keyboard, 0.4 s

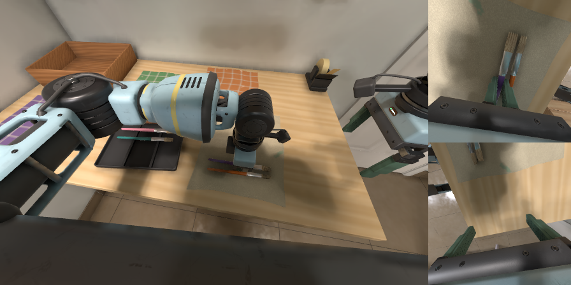R 323 284 184, 0 100 0, 18 0 98, 110. L 78 414 208, 1 100 -1, -18 -1 -98, 11. Base. Head 5 55. Camera 427, 0 82 57, 100 0 0

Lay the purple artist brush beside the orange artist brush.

L> r1 s1 j1 z15
